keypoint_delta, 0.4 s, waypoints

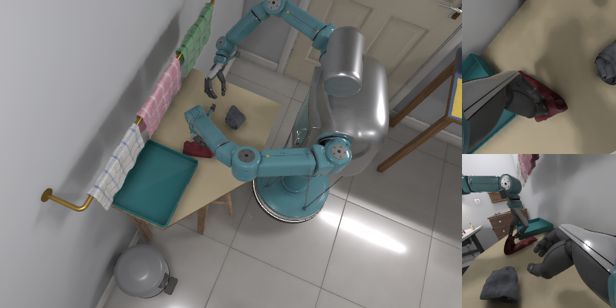R 71 1322 863, 32 55 -77, -87 -15 -47, 27, tips 15 26 124, 21 67 125, 4 68 125. L 38 1346 631, 64 72 -26, 67 -69 -27, 0, tips 15 -34 126, 21 -49 125, 4 -48 126. Base. Camera 2213, 9 91 40, 100 -10 0

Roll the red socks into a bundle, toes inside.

R500500500504501502496499498t500499500i500500500m500500500 L481527495526475513528479509t502481494i500505497m501505497
